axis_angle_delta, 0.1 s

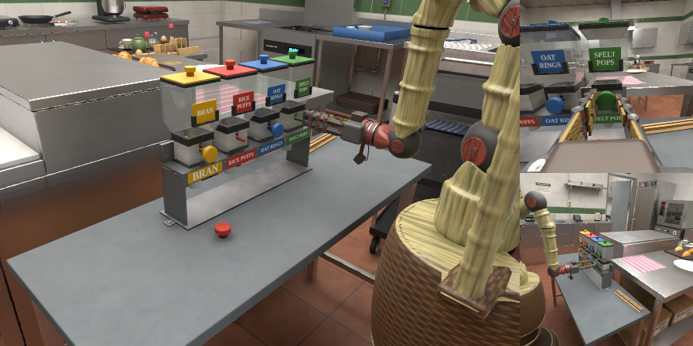R 547 -104 207, 100 5 0, 5 -100 0, 37. Base. Camera -149 815 566, 64 -64 -43, -70 -72 3

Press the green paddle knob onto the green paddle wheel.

position: 0.4 0.0 -1.0; rotation: 0.00 0.13 0.99 0.5; gripper: 3.0
